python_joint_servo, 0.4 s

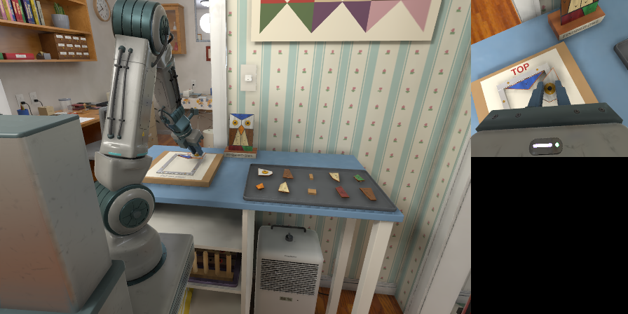R joints 37 13 39 128 112 -23 83, 543 -64 68, 51 -24 -83, -42 -91 0, 23. Torso joints 430. Base. Camera -405 -286 421, 93 6 -36, 7 -100 0
arm.servo_j([0.647, 0.229, 0.680, 2.225, 1.963, -0.405, 1.448])
arm.gripper.move(0.023)
torso.move(0.430)
base.move(0.000, 0.000, 0.000)

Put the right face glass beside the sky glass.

arm.servo_j([0.570, 0.281, 0.662, 2.211, 1.875, -0.434, 1.564])
arm.gripper.move(0.016)
